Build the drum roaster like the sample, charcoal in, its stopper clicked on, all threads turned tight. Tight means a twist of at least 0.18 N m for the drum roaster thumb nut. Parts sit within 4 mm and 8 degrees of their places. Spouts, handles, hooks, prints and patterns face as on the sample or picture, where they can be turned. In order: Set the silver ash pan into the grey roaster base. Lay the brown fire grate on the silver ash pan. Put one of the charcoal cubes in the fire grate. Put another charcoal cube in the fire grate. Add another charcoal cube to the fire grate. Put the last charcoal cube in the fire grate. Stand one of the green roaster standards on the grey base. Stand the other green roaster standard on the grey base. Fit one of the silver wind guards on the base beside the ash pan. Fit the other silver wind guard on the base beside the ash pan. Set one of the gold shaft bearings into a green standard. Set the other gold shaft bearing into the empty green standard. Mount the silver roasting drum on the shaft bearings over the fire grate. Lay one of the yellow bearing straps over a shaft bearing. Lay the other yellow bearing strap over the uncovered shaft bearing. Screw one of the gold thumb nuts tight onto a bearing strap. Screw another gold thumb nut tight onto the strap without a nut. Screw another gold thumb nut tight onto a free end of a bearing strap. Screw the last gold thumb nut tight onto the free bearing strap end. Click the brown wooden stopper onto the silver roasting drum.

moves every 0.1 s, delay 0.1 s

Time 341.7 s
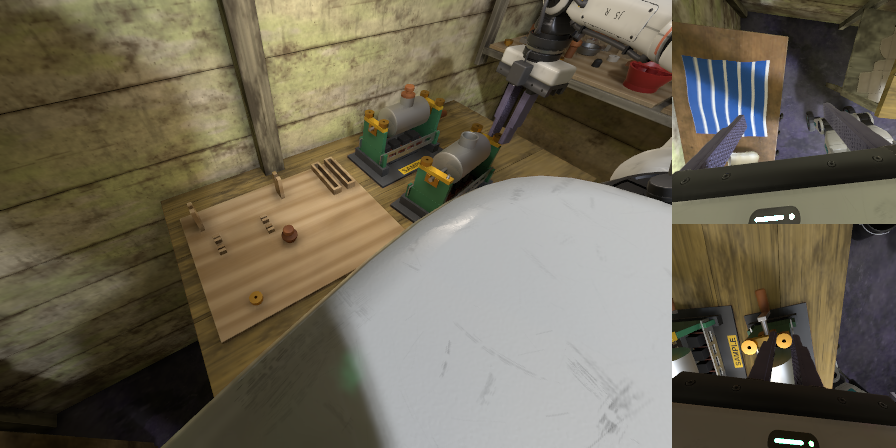C550 R597598397500600500525500403024e606532322 L360565231500600500570500572128e398500166 E454550

R500499500500554500500
R500499500500553500500
R500499500500548500500
R500499500500539500500
R500499500500526500500
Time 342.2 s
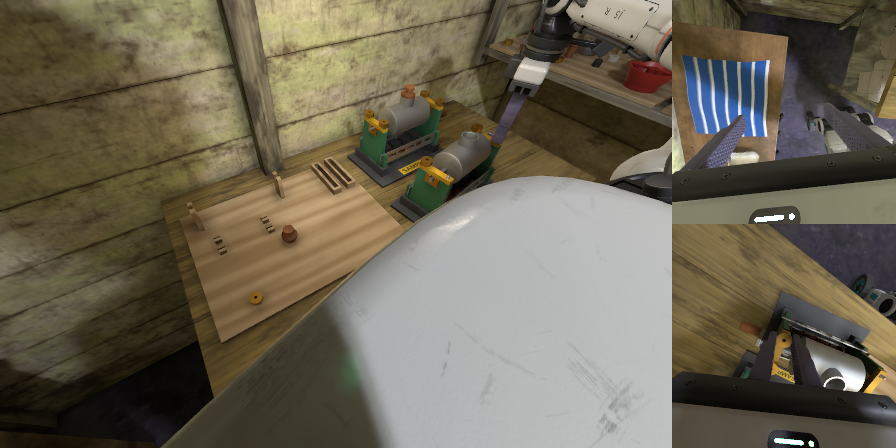C550 R597598397500600500438500422024e606532322 L360565231500600500570500572128e398500166 E454550

R500499500500513500500
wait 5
R500499499
hold
hold
R500499499500501500510
hold
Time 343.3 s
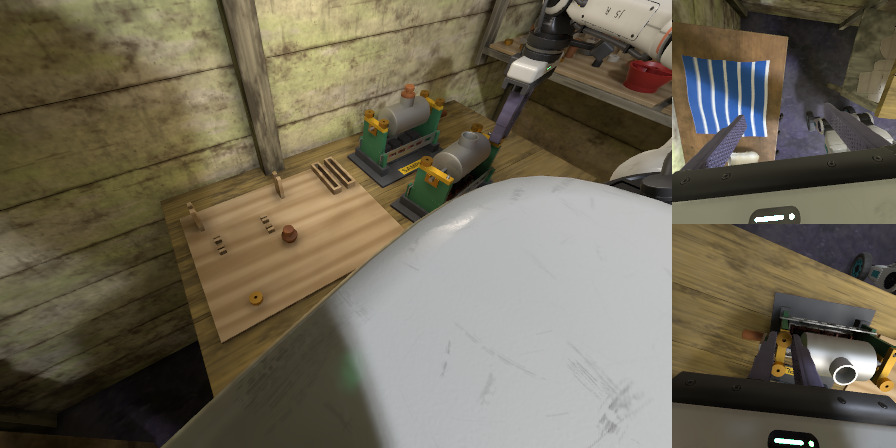C550 R597598397500600500426500433025e606531322 L360565231500600500570500572128e398500166 E454550

hold
hold
hold
hold
R500493500
R500479500
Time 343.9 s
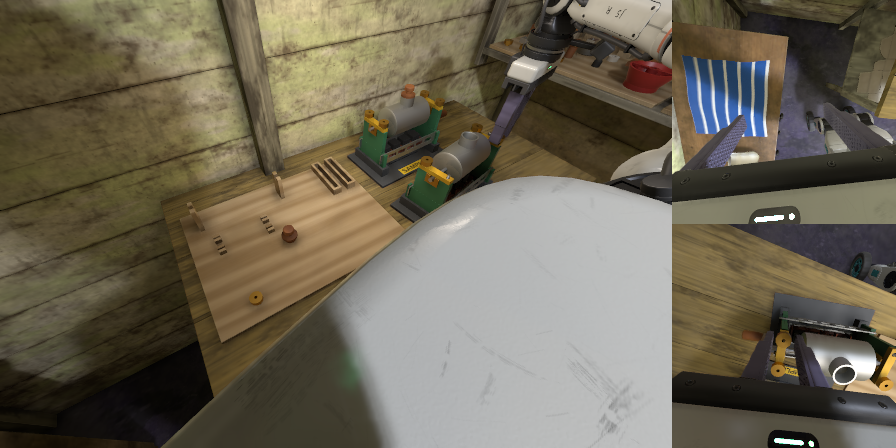C550 R597598397500600500426500433035e606531322 L360565231500600500570500572128e398500166 E454550

R500465500
R498455499500499500500e495507507
R488458492500495500507e497505505
R472471482499489500500e503498496
R461487475499484499500
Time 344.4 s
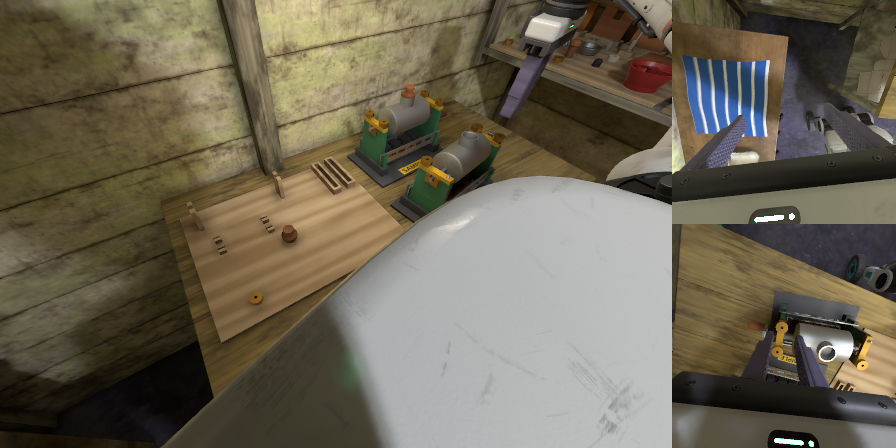C550 R595579396499600501428500431035e605532323 L360565231500600500570500572128e398500166 E454550

R456500472500482500500
R455510471500482500500
R455514471499482501500
R455516471499482501500
R455517472499482501500
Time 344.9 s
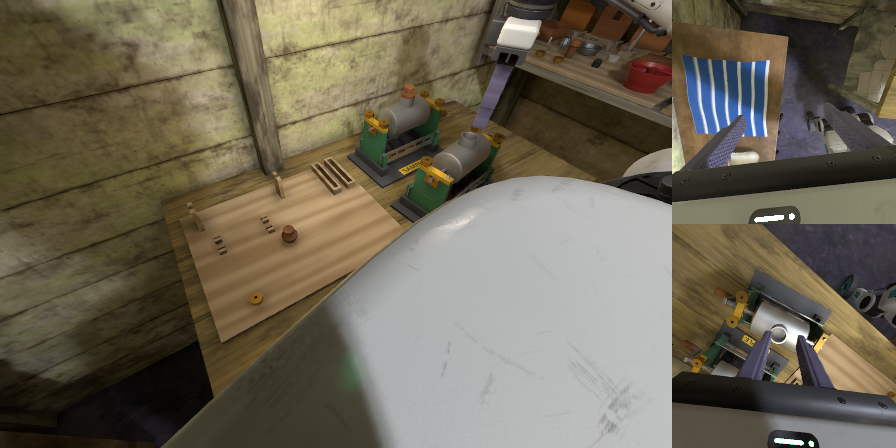C550 R572579381501600501453501412042e609529318 L360565231500600500570500572128e398500166 E454550

R455517472499482501500
R455517472499482501500e495507508
R456517472499482501500e492510512
R456516472499482501500
R456516472499482501500
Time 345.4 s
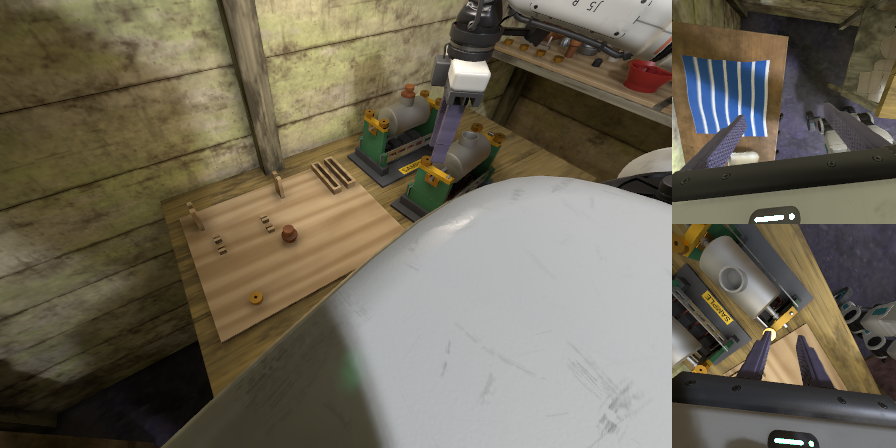C550 R548588366500600501485501401042e607532321 L360565231500600500570500572128e398500166 E454550

R456516472499482501500
R456516473500483500500
R457516473500483500500
R457516472499482501500
R457516473499482501500
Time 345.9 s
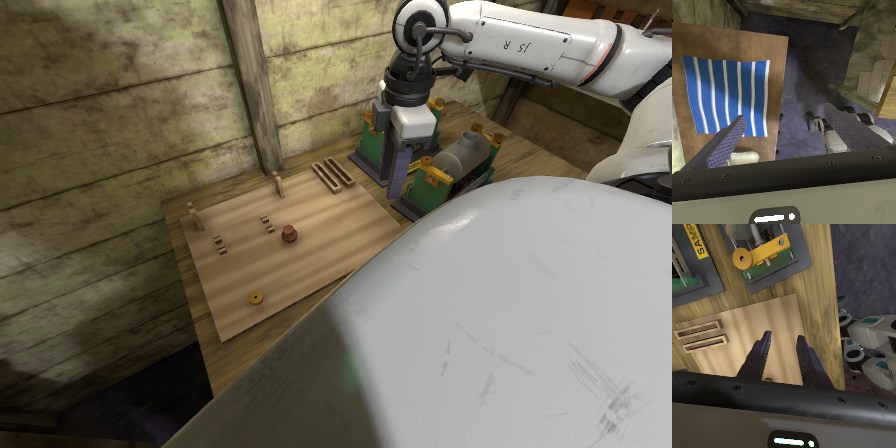C550 R524597351501600500519500402042e596539332 L360565231500600500570500572128e398500166 E454550

R456516473500483500500
R456516472500483500500
R457516472500482501500
R457516473500482501500e454518514
R457516473500483501500
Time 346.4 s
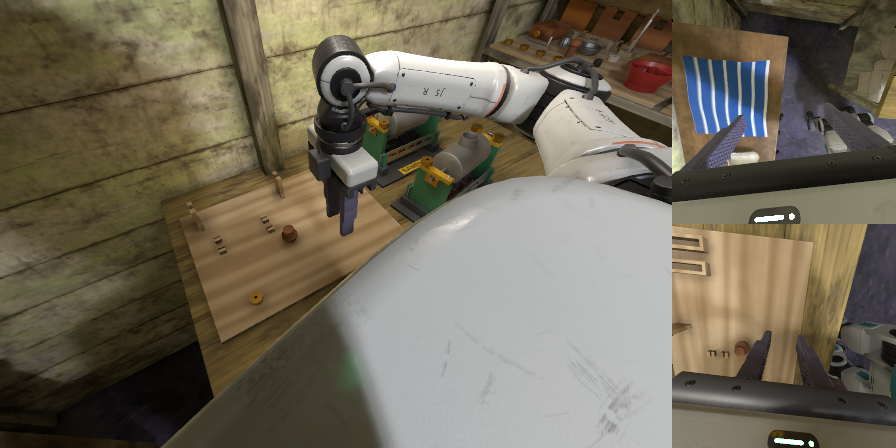C550 R500606336500600500550500414042e574552344 L360565231500600500570500572128e398500166 E454550

R456515473500483501500
R456515473500482500500
R456515473500482500500
R458518473500483501500
R460521474500484501500
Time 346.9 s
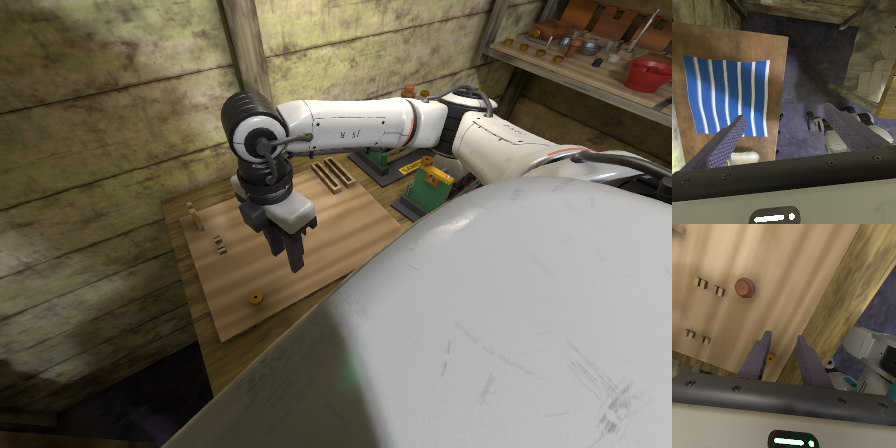C550 R476614321501600500576500435042e544561347 L360565231500600500570500572128e398500166 E454550

R468523479500487501500
R480523487500492501500
R491517495499496501500
R497508499
hold
